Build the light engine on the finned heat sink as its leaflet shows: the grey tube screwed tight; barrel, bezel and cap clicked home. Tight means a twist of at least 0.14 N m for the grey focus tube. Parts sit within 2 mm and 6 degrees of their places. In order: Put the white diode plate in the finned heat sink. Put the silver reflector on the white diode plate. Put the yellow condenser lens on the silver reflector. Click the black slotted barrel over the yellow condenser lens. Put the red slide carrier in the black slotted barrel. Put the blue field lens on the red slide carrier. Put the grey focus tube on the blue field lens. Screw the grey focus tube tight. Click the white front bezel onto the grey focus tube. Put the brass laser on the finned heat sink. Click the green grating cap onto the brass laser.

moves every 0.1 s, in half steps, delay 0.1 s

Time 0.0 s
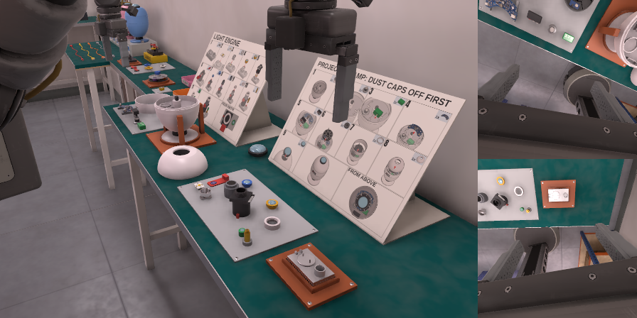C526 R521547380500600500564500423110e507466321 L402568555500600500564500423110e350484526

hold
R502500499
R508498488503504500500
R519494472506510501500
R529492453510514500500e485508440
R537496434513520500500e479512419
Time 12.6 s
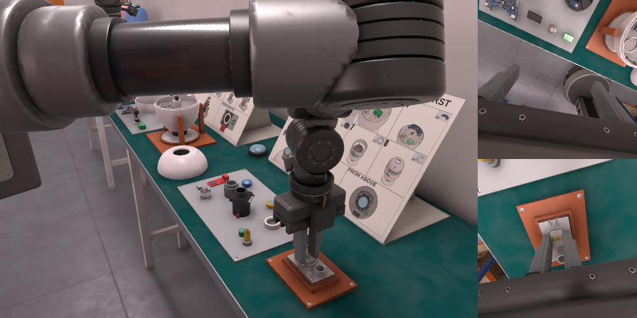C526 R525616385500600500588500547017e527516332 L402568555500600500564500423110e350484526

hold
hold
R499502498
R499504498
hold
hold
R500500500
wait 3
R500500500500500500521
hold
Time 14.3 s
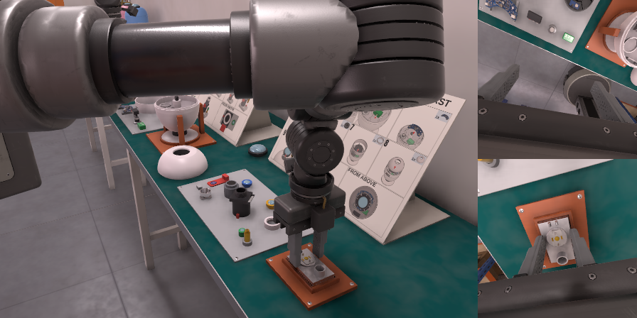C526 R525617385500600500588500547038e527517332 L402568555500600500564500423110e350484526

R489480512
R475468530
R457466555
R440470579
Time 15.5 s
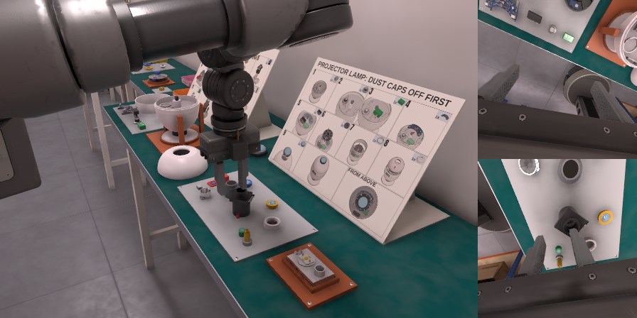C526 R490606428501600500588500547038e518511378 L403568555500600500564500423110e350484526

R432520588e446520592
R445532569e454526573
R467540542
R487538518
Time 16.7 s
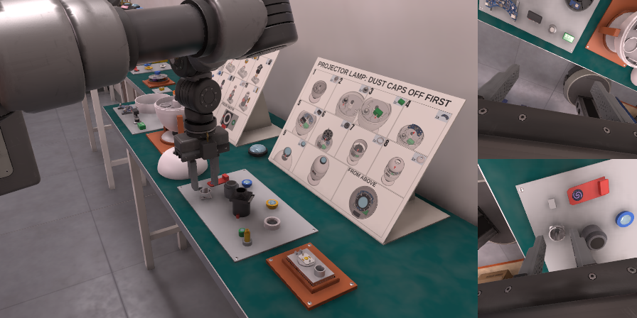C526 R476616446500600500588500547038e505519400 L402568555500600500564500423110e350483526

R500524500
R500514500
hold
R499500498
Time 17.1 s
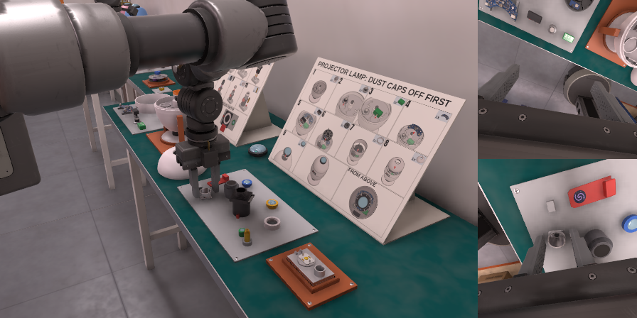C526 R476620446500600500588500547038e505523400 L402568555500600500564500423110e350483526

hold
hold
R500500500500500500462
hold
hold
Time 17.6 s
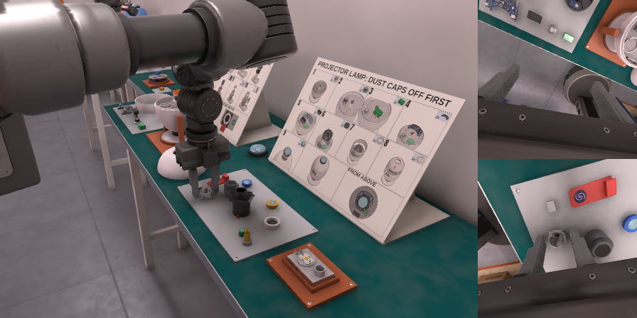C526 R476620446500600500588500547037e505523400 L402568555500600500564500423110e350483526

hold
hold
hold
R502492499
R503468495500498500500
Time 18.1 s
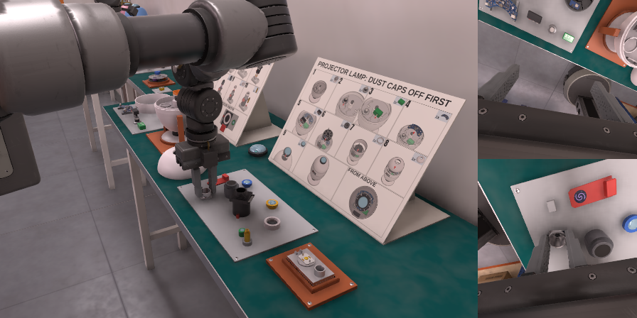C526 R476620446500600500588500547025e505523400 L402568555500600500564500423110e350483526

R513446484500492500500
R531432459500478500500
R551436433498458501500
R569452411498436501500e551442407
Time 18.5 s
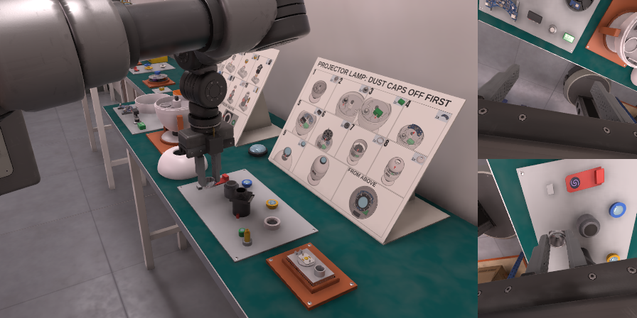C526 R481609440500600501582500557025e509516395 L402568555500600500564500423110e350483526

R579470398498418501500e550452396
R580484395500408500500e545466390
R580492395500402500500e538474387
R579498398499398498500
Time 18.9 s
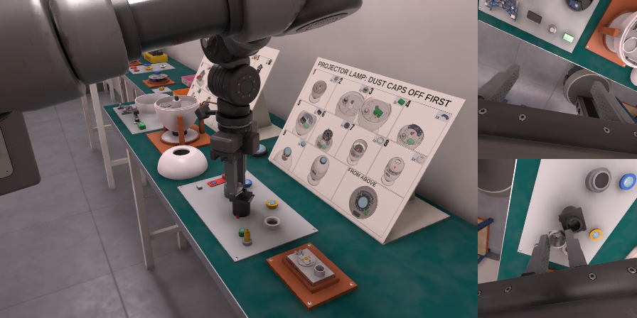C526 R497603420499600500537500593025e519506375 L403568555500600500564500423110e350483526

R579500398500398500500
R581502396500400500500
R580508395500408500500
R574516404499424498500e509520396
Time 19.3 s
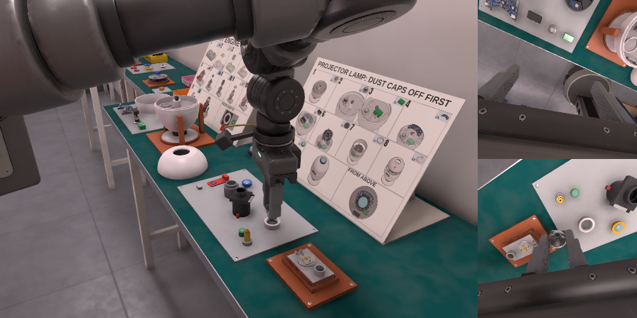C526 R514603399499600500467500595025e525503351 L402568555500600500564500423110e350483526

R560524421499446498500
R540534447499468498500
R521534472500484500500e501530476
R510520490500494500500e501522489
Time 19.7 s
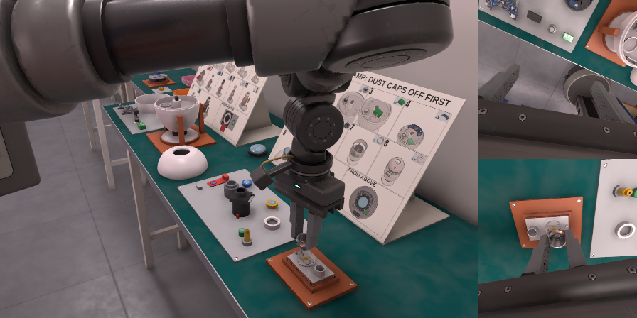C526 R525609385499600500438500578025e526508334 L403568554500600500564500423110e350483526

hold
hold
hold
R498506501
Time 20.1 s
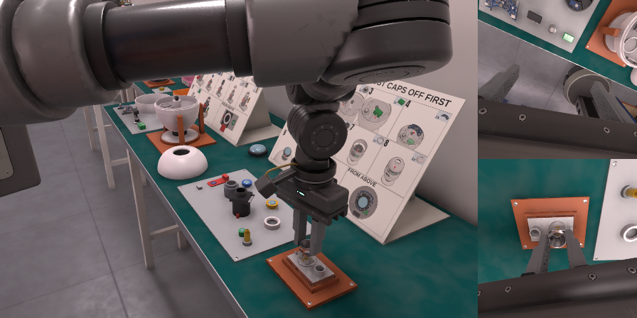C526 R525610385500600500437500577025e527510332 L402568555500600500564500423110e350483526

R498510501
R500510500
R500508500
R500508500
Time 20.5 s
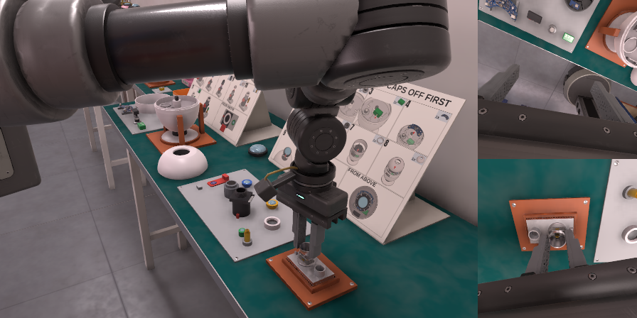C526 R525612385499600500437500577025e527511333 L403568555500600500564500423110e350483526

R500508500
R500506500
R500506500
hold
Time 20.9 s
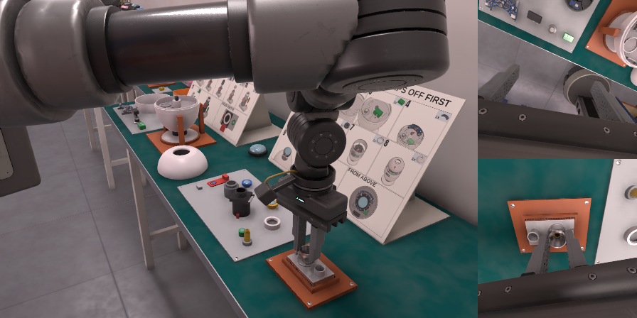C526 R525614385499600500437500577025e527512333 L403568555500600500564500423110e350483526

hold
R499502498500498500515
hold
R500502500500500500500
R500500500
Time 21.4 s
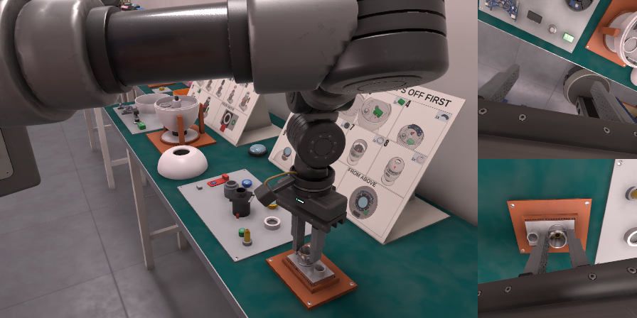C526 R525614385500600500436500577036e527513333 L402568555500600500564500423110e350483526

R498494501
R498478507500502500500
R496464521500506500500
R490464554500518500500
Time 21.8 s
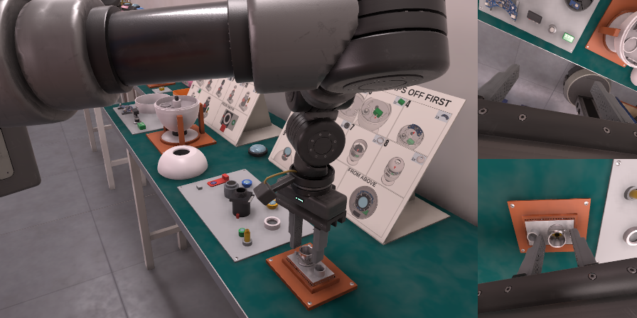C526 R525613385500600500437500577040e527512333 L403568555500600500564500423110e350483526

R482474586500530500500
R475488610500544500500
R474500621500554500500e490506618
R474510624500560500500
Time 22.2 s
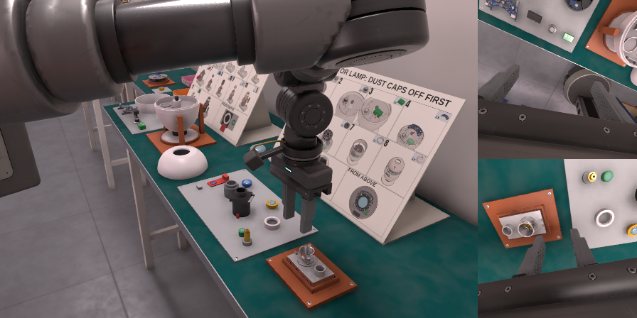C526 R522607400500600500453500588040e527510347 L402568555500600500564500423110e350483526

R474514624502558499500
R474518611502550499500
R478522594502538499500
R484530567500524500500
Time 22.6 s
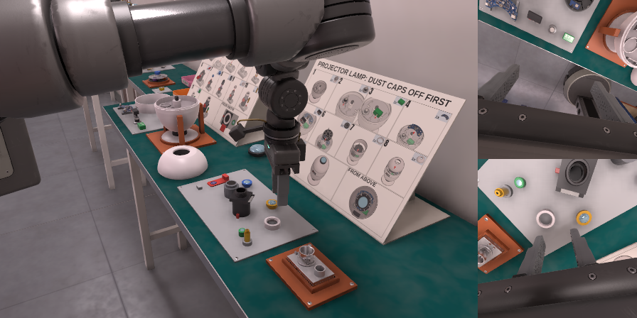C526 R516610425500600500491500600040e522514370 L402568555500600500564500423110e350483526

R493532539500512500500
R498522517
hold
hold
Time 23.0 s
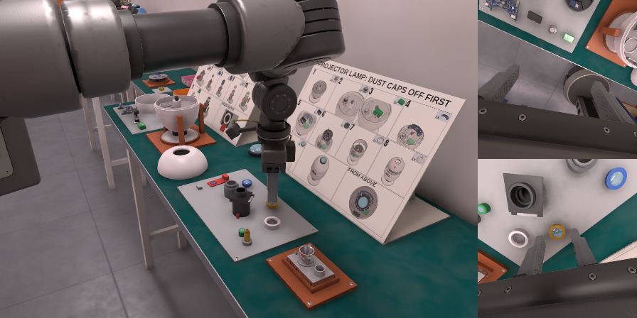C526 R514615435500600499503501600040e518519381 L402568555500600500564500423110e350483526

hold
hold
R502512499
R500524497
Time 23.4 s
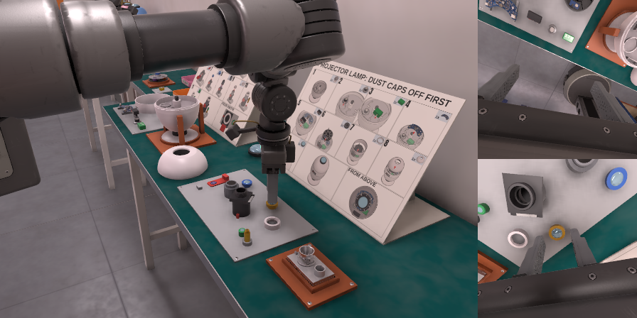C526 R514615435500600500503500600040e518519380 L402568555500600500564500423110e350483526

R500528497
R500522500
R500512500
hold
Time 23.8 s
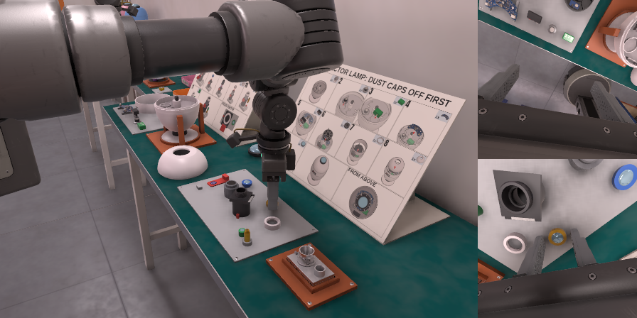C526 R514620435500600500503500600040e518523381 L403568555500600500564500423110e350483526

hold
R500500500502500499461
hold
R499500498500500500500
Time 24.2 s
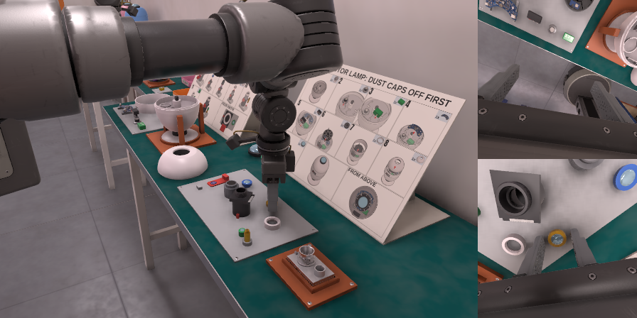C526 R514621435500600500503499600034e518523381 L402568555500600500564500423110e350483526

hold
R500496497
R502482490
R505464478500502500500
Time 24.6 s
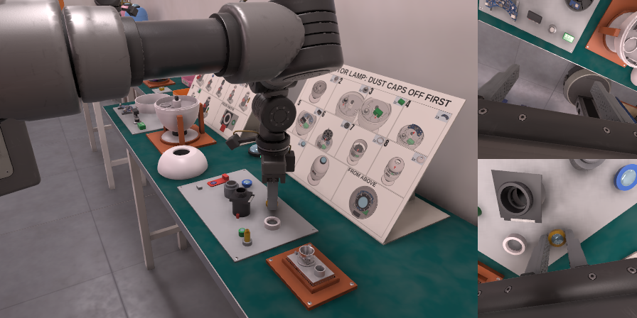C526 R514620434500600500503500600025e518523380 L402568555500600500564500423110e350483526

R511456447500508500500e523462446
R518458417500512500500e530462417
R523462394500516500500e531470395
R525466385498518501500e526476389
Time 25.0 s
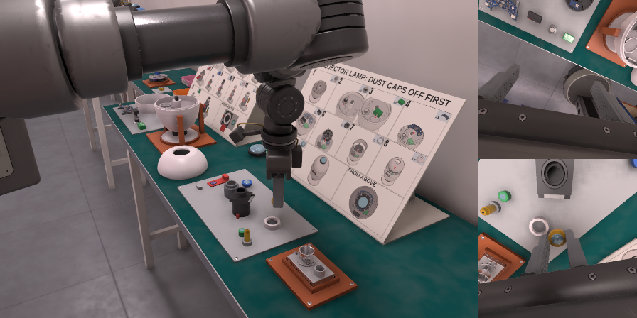C526 R517612422501600501509499600025e522517370 L402568555500600500564500423110e350483526

R524470380498520501500e520478381
R524474380498522501500e513482376
R522484387498520501500e505490385
R522492403498514501500
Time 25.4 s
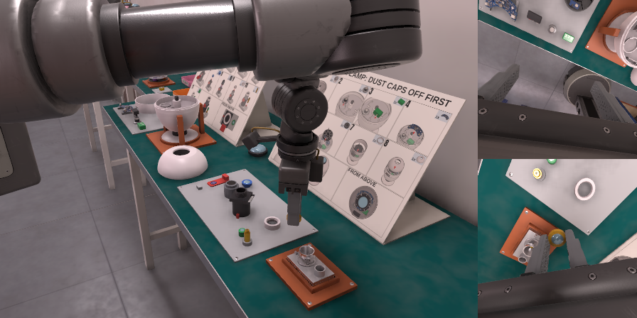C526 R522606398501600500523500597025e527512346 L402568555500600500564500423110e350483526

R515508429498508501500
R509518457500504500500
R503516482
hold
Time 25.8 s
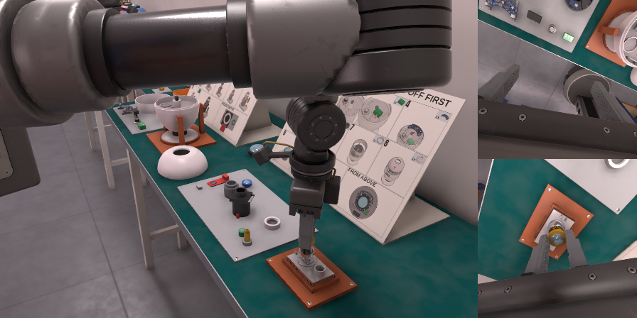C526 R525608385500600500529500596025e527513330 L403568555500600500564500423110e350483526

R500500500
hold
hold
R502504499
R502508499
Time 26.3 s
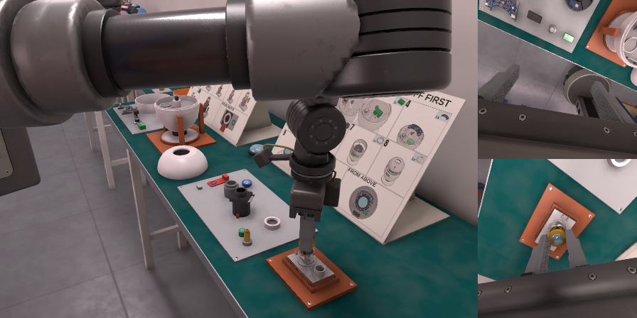C526 R525608385500600500528500596025e527513330 L402568555500600500564500423110e350483526

R500512500
R500510500
R500508500
R500506500
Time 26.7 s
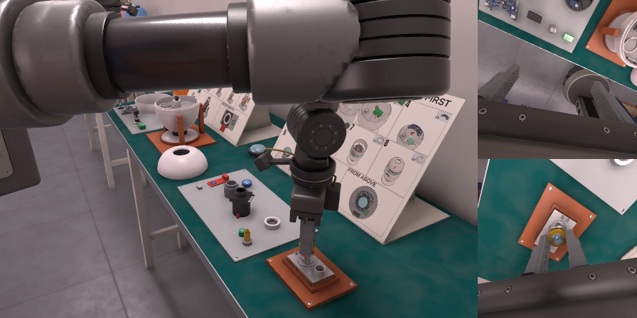C526 R525610385500600500528500596025e527515330 L402568555500600500564500423110e350483526

R500506500
R500506500
hold
hold
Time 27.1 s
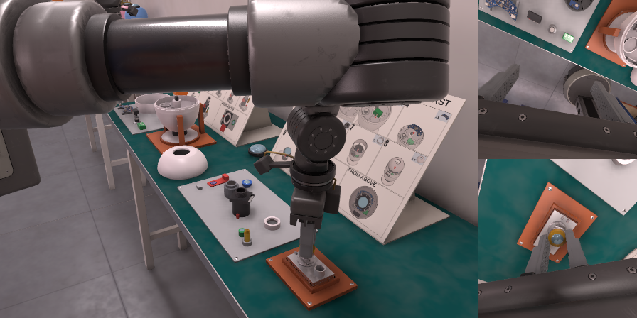C526 R526611385500600500528500596025e527516330 L402568555500600500564500423110e350483526

hold
R500500500500502500525
hold
hold
hold
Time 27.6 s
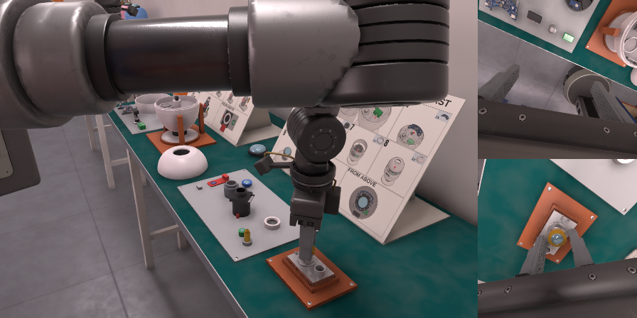C526 R526612385500600500529500596042e527516330 L402568555500600500564500423110e350483526

hold
hold
R497490505
R490474513
R478464536
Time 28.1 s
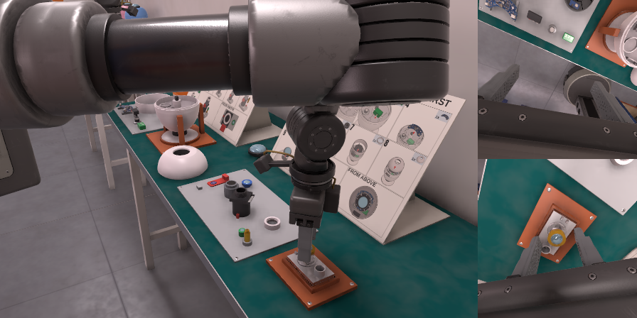C526 R525610385500600500529500596050e527515330 L403568555500600500564500423110e350483526

R460466565
R446474589500502500500e500480592
R438480601498504501500e495482609
R434486607498504501500e487482618
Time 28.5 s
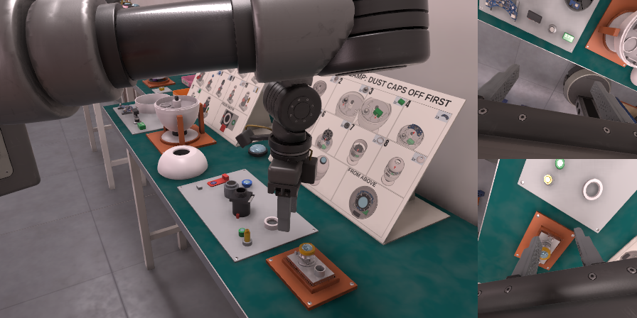C526 R516604399500600500530500595050e527512342 L402568555500600500564500423110e350483526

R434490609500504500500e477476624
R436494605e470480619
R441498596502502499500e467494606
R452510574e473510581
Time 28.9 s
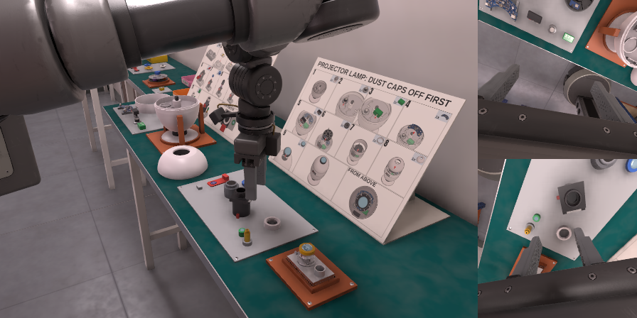C526 R503602421500600500532500595050e522507367 L402568555500600500564500423110e350483526

R470522549e480516555
R486522527e490518529
Re496510511
hold
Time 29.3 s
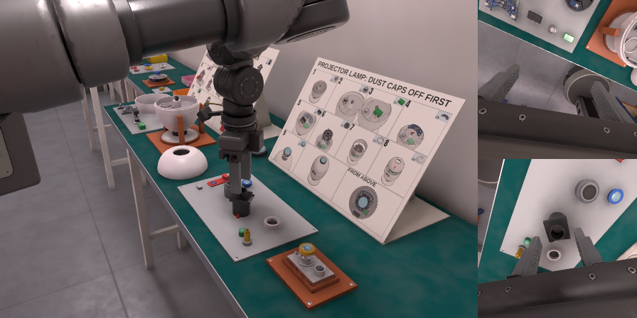C526 R497606430501600500533500594050e518510379 L402569555500600500564500423110e350483526

hold
R499500498
R500502500
R500512500498502501500
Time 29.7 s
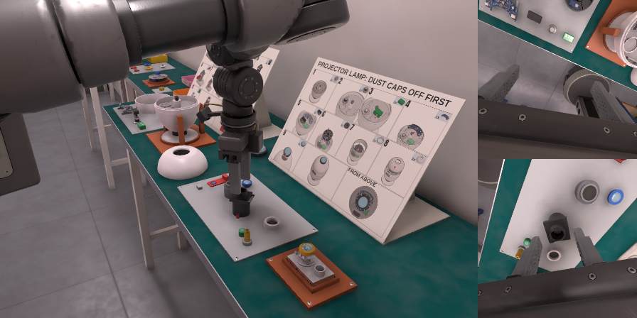C526 R497606430501600500533500594050e518510379 L402568555500600500564500423110e350483526

R500524500
R500532500
R500534500
R500528500
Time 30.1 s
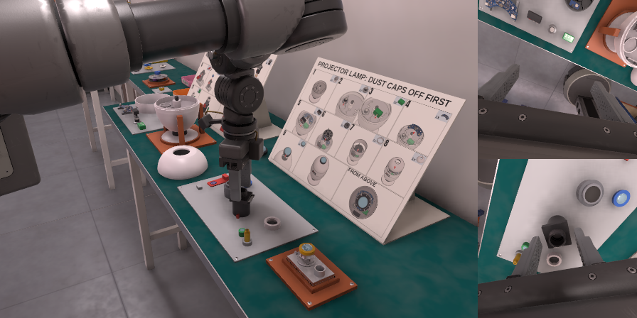C526 R497611430500600499534501594050e518513380 L402568555500600500564500423110e350483526

R499522498
R500512500
hold
hold
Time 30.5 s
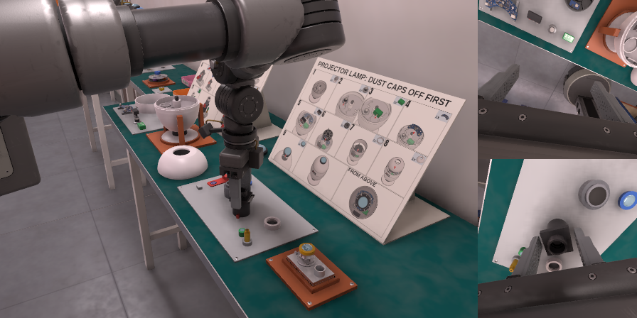C526 R497615430500600499534501594050e517517381 L402568555500600500564500423110e350483526

hold
R499500498501500502460
R500500497501500502460
R502500499500500500460
R500500500500500500460
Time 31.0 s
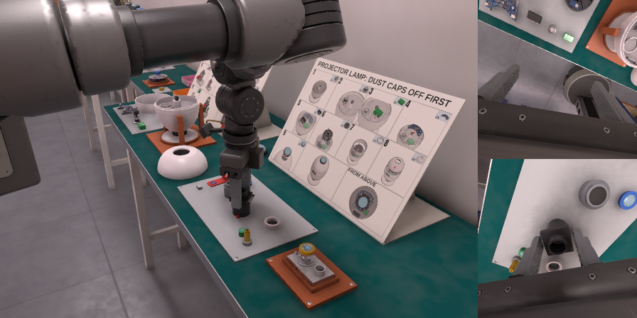C526 R497615430499600500534500594040e518517380 L402568555500600500564500423110e350483526

R500500500500500500490
R500500500500500500490
R503488495500506500490
R510470484500514500500
R521456465500534500500
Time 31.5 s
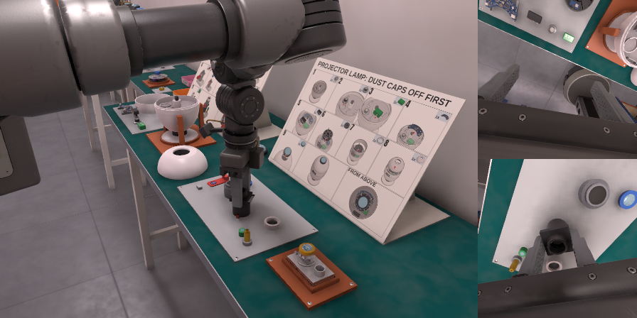C526 R497615430499600500534500594038e518517380 L402568555500600500564500423110e350483526

R532456444500564500500
R540464432500586500500e524480424
R542470431500598500500e521474421
R540476435498602501500e515468429
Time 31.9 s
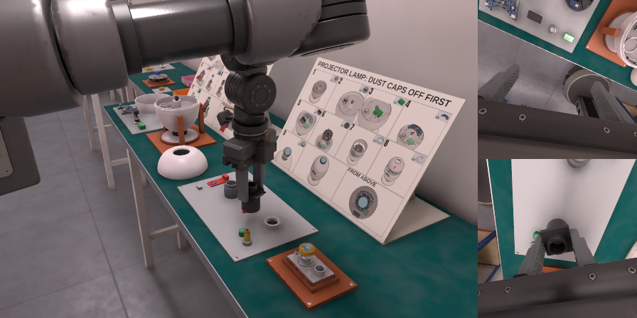C526 R503606420500600500569500572038e523512368 L402568555500600500564500423110e350483526

R536478440498602501500e511480434
R533480442498604501500e510490433
R533482442500604500500e509498428
R536484440500604500500e503482436
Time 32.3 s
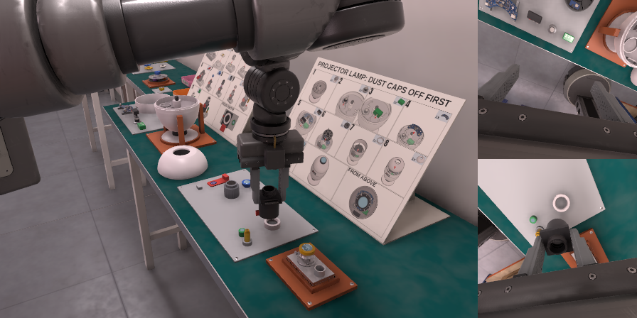C526 R511601407499600500600500507038e526508353 L402568555500600500564500423110e350483526

R540484437500604500500e500478436
R538484436500600500500e499488432
R539488433498592501500e498500427
R536498440498574501500
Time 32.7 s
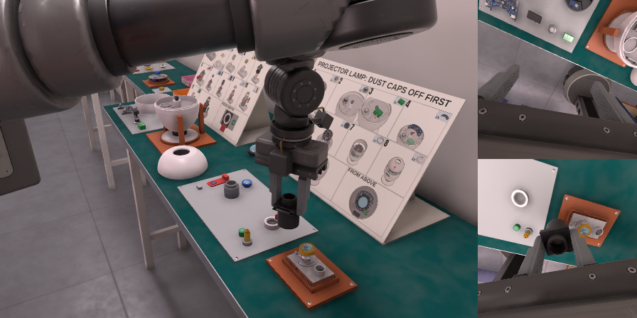C526 R519598395500600501579501438038e526505339 L402568555500600500564500423110e350483526

R529512453500550500500
R517516471500528500500
R506510488
hold
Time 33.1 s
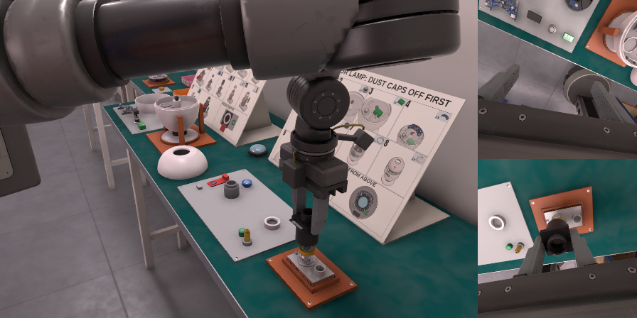C526 R525599385499600501549501413038e526507328 L403568555500600500564500423110e350483526

R498500501499500498500
hold
hold
R500506500
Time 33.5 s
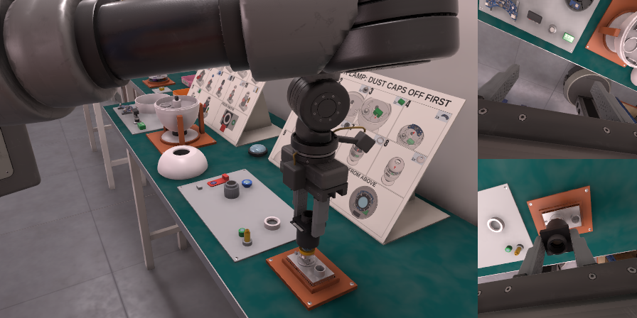C526 R525600385500600500547500412038e526507328 L402568555500600500564500423110e350483526

R498512501503500500500
R498518501
R500522500
R500522500
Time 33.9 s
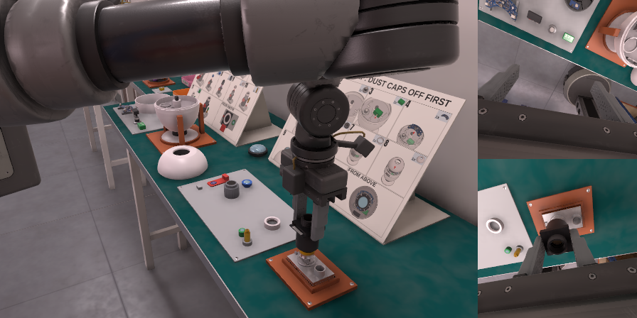C526 R525602385500600501547501412038e526509328 L402568555500600500564500423110e350483526

R500522500
R500518500
R499516498
R499512498
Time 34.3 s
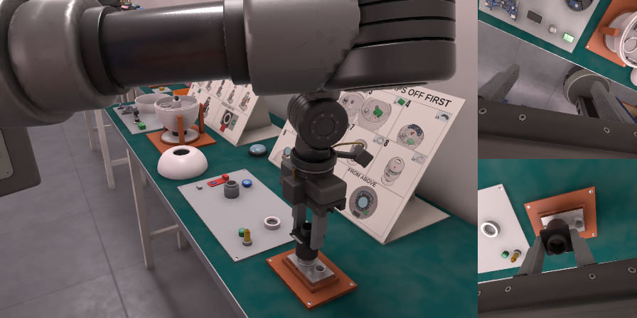C526 R525606385500600501547501412038e527512329 L403568555500600500564500423110e350483526

R500510500
R500508500
R500508500
R500506500
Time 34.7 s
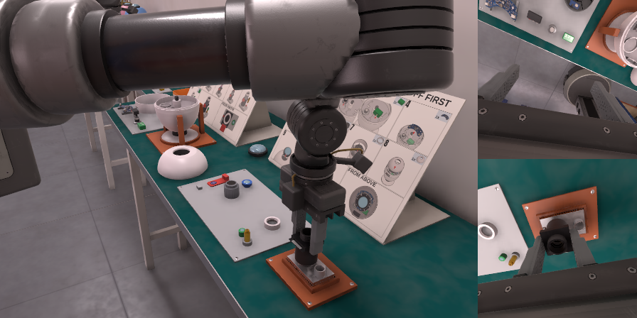C526 R525609385500600501547501412038e527513329 L402568555500600500564500423110e350483526

R500506500
hold
hold
hold
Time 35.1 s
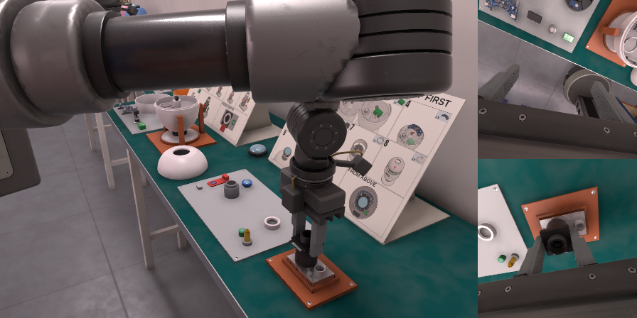C526 R525610385500600501547501412038e527514329 L402568555500600500564500423110e350483526

R500508500
R500514500
R500520500
R500524500
R500524500
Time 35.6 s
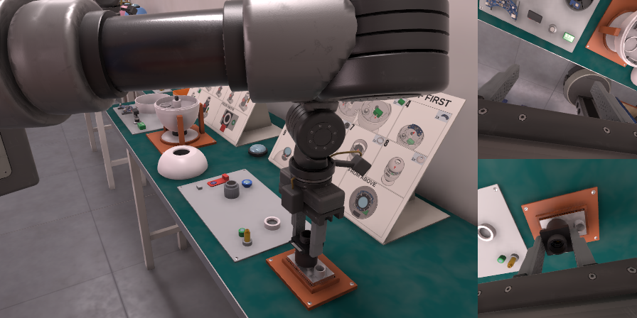C526 R525610385501600501547501412038e527514330 L402568555500600500564500423110e350483526

R500522500
R500516500
R500508500
R500502500
R500496500e499490498
